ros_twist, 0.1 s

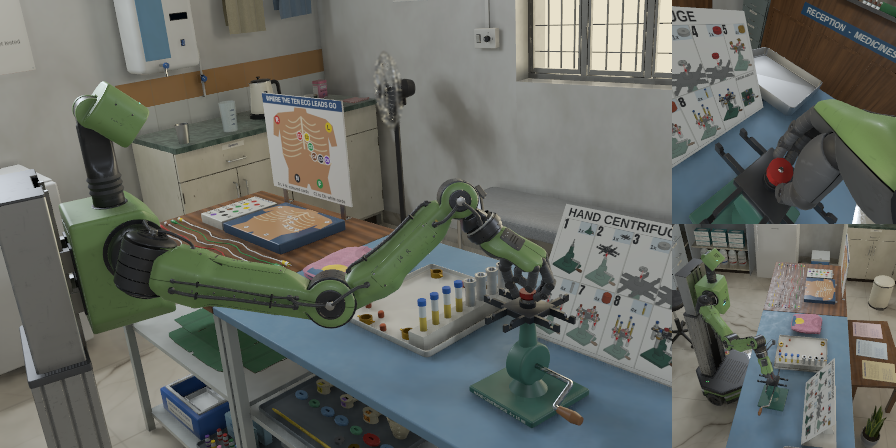R 675 -490 223, 20 11 -97, 49 -87 0, 23, tips 6 26 123, 24 65 125, 8 65 125, -10 43 56. Base. Camera -107 -1370 791, 40 85 -33, 89 -45 -10

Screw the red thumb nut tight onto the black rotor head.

twist: {linear: {x: 0.000, y: 0.000, z: 0.000}, angular: {x: -0.37, y: 0.53, z: 1.00}}
gripper: {position: 0.034}
thumb: {thumb_x: 0.043, thumb_y: -0.026, thumb_z: 0.000}
index: {index_x: 0.000, index_y: 0.039, index_z: 0.000}
middle: {middle_x: -0.006, middle_y: 0.048, middle_z: 0.000}
ring: {ring_x: 0.000, ring_y: -0.014, ring_z: 0.035}
cmd_vel: {linear: {x: 0.000, y: 0.000}, angular: {z: 0.00}}
